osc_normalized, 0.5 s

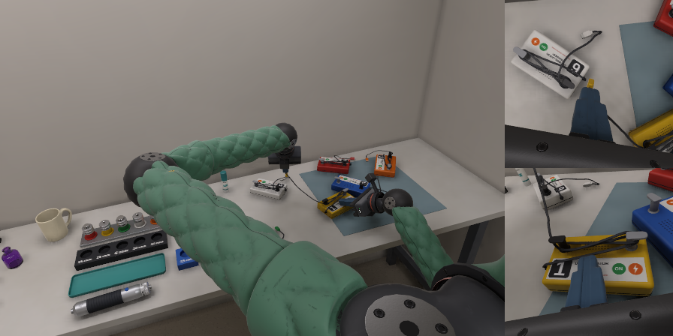R 813 -104 44, 78 44 -44, 49 -87 1, 0. L 955 59 140, 43 -16 -89, -36 -93 0, 0. Camera -66 406 845, 82 -18 -54, -26 -96 -8

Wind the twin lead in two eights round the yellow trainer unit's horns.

[0.000, -0.001, 0.000, 0.000, 0.000, 0.000, 0.99, 0.042, -0.211, 0.240, 0.000, 0.000, 0.000, 1.00]
